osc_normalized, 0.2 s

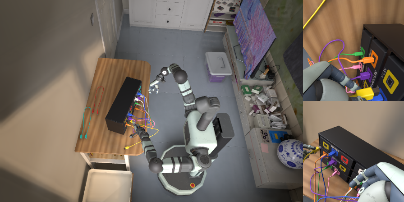R 344 -374 324, -9 51 -85, 97 -17 -20, 21, tips 13 16 104, 13 63 105, 5 37 62, -8 34 56. L 511 -179 186, 48 -87 4, 14 13 98, 4, tips 10 -26 106, 13 -47 107, 5 -38 54, -9 -36 48. Base. Camera 479 579 1658, -7 -55 -83, -100 5 5

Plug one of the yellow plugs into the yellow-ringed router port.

[0.000, 0.000, 0.000, 0.000, 0.000, 0.000, 0.47, 0.000, 0.000, 0.000, 0.000, 0.000, 0.000, 0.000, 0.000, 0.000, 0.000, 0.000, 0.000, 0.031, -0.031, -0.076, 0.004, 0.045, 0.011, 1.00, 0.000, 0.000, 0.000, 0.000, 0.000, 0.000, 0.000, 0.000, 0.000, 0.000, 0.000, 0.000, 0.000, 0.000, 0.000]
